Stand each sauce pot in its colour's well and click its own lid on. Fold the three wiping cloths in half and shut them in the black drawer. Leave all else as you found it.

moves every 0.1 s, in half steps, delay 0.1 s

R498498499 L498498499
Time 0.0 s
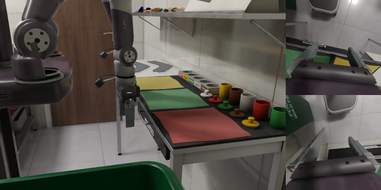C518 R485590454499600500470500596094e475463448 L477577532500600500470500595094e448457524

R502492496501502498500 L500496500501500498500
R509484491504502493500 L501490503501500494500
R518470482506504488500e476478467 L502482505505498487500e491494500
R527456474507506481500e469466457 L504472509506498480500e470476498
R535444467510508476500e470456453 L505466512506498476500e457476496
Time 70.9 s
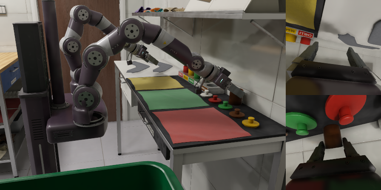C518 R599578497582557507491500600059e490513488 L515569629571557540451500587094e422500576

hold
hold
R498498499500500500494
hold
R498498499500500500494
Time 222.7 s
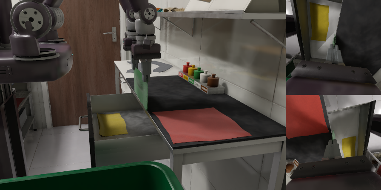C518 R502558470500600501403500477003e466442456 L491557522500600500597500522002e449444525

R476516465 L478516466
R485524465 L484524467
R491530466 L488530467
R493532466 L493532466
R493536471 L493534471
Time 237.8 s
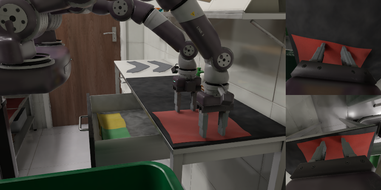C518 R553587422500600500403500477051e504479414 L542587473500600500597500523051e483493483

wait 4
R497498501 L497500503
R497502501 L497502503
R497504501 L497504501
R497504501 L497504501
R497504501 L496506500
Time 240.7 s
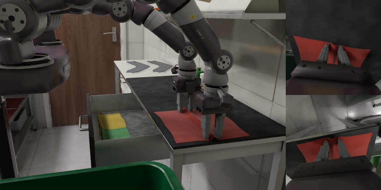C518 R552589422499600499403499478031e504481415 L542588474500600500597500523030e483495483

hold
R500502500
hold
R499504502500500500494 L497506501499500502494
hold
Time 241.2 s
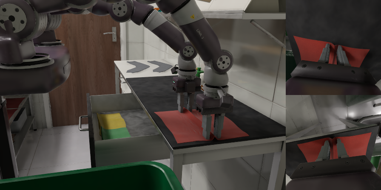C518 R552589422500600500403500478020e504481415 L542588474500600500597500523020e483494483

hold
R500502500
R500504500501500498494 L497504501500500500493
hold
hold
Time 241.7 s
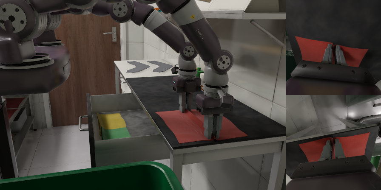C518 R552589422500600500403500478015e504481415 L542588474500600500597500523014e483495483

R499502502 L496506500
R499502502500500500493 L496506500500500500493
R500504500500500500493 L496506500500500500493
hold
hold
hold
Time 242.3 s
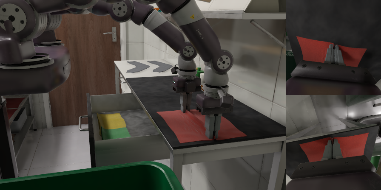C518 R552589422499600500403499478007e504481415 L542588474501600500597500523005e483494483

hold
hold
hold
R500502500
hold
R500504500501500498495
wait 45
R496498500 L493502501
R492492499 L491496500
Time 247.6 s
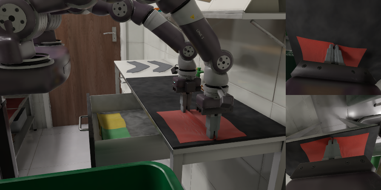C518 R553589422500600500403500478003e504481414 L542588474500600500597500523005e483494483

R488482497e500494500 L487486499499500502495e501476498
R484472497e491478500 L484474497
R481464498e491466500 L479464497e500482500
R477460497e497480503 L476458496502500501500e488458497
R474458495e486460498 L474458495e497472497
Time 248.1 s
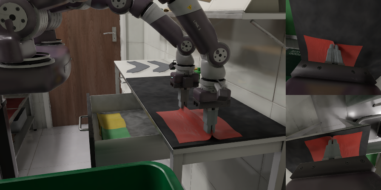C518 R549583421500600500403500478003e502475414 L539582473499600500597501523002e482488483

R471456496e493472497 L471458496e486450498
R471458496e481458498 L469458495e494470499
R469458495e488478497 L467458494e484450497
R467458494 L469458495
R467458494 L467460496
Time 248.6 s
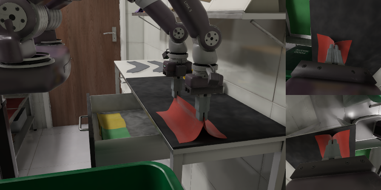C518 R543572420500600500403500478003e496464413 L531571471500600500597500523002e477474482

R467460496 L467460496
R466462498 L466462498
R463464499 L463464499
R462468501 L462466501
R461470505 L461470505
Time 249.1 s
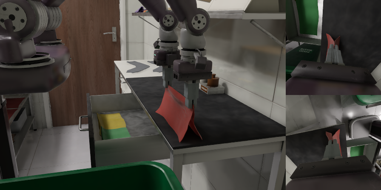C518 R534562418501600500403501478003e488453412 L523561470500600500597500523002e470461481

R460472506 L459474508
R461480514 L461480514
R462488522 L460488522
R461496529 L461496529
R459500532 L459500532
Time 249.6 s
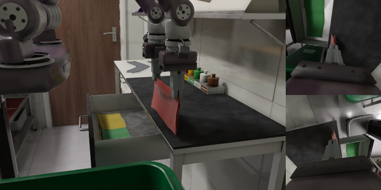C518 R524557422500600500402500478003e481445413 L513556474500600500597500523002e463452483

R461500533500498500500 L460500531
R459500532 L460500531
R460500531 L460500531
R461500533 L459502532
R461502533 L461500533
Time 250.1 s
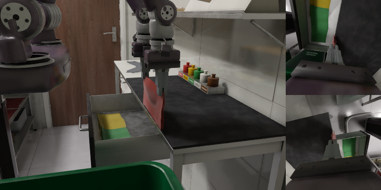C518 R513558430500600499403500477003e476443418 L502557482500600500597500523002e458448488

R461502533 L462502531
R463504534 L466504533500500500500
R469508535 L469508535
R475514537 L473514536
R477518538 L477518538
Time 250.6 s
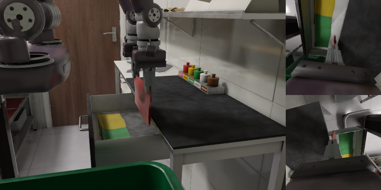C518 R504559440500600499403500477003e472442424 L494559491500600500597501523002e454445493

R480520539 L479520539
R480520541502500501500 L480520539
R480520541 L480520539
R480520539 L479520539
R482522536 L482522536
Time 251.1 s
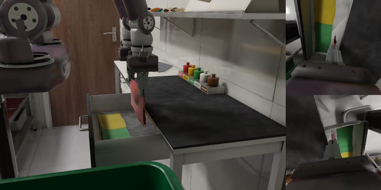C518 R499565450500600499403500477003e472446431 L488565502499600500597501523002e454446498

R484526532 L486526531
R490532522 L492532523
R498538514 L496538514
R501542507 L502542505
R505544502 L504544502
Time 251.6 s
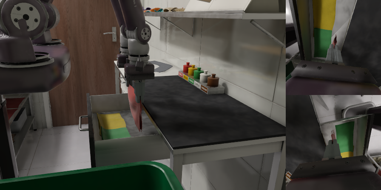C518 R497574457500600499403499477003e474452438 L486574509499600500597501523002e458452503

R504546500 L504546500
R504548500 L504546500
R504544500 L504544500
R506540501 L504540500
R504534500 L504532500
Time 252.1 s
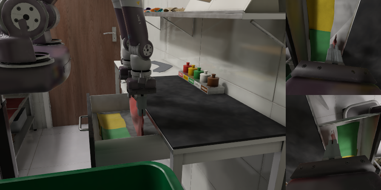C518 R499587457500600499403500477003e479463442 L488586509499600500597501523002e465462505

R503526499 L503526499
R500518500 L500518500
R500510500 L500510500
R498504499
hold
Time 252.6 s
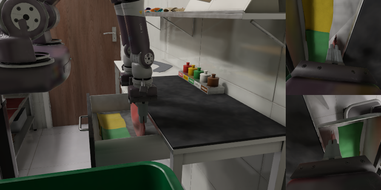C518 R500593458500600499403500477003e482469444 L489592509499600500597501523002e468468505

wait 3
R499498497 L499498497
hold
Re516498507
hold
hold
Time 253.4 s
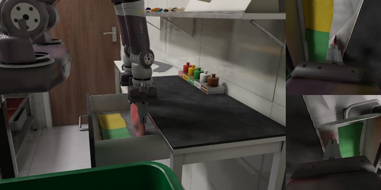C518 R500593457500600499403500477003e482469444 L489592509499600500597500523002e468468505

hold
hold
R497502497 L496502498
R493508495 L495506498
R489514495 L490512498498500499500
R485516495503500499500 L485516495
